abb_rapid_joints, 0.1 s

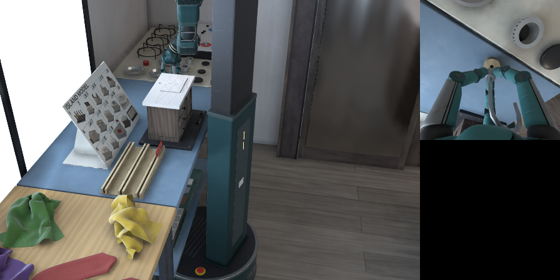R joints 57 28 57 40 -76 98, 391 -354 52, 0 0 -100, -95 -31 0, 13, tips 0 -14 152, 13 7 151, -13 8 152. Torso joints 833. Base. Camera -822 1537 1120, 39 -75 -54, -88 -47 1
MoveAbsJ [57.1,27.9,56.5,39.9,-76.2,98.0], vmax, fine, tool0;
g_MoveTo 12.8;
Set_thumb [0.0,-13.5,152.1];
Set_index [12.9,7.5,151.4];
Set_middle [-13.5,7.8,152.1];
Set_torso [833.3];
Set_base [0.0,0.0,0.0];

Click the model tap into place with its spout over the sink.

MoveAbsJ [54.1,24.2,67.0,39.2,-82.0,101.8], vmax, fine, tool0;
g_MoveTo 25.6;
Set_thumb [0.0,16.6,131.9];
Set_index [-20.6,-11.5,122.9];
Set_middle [23.0,-13.7,120.6];
Set_base [-0.1,0.0,0.0];
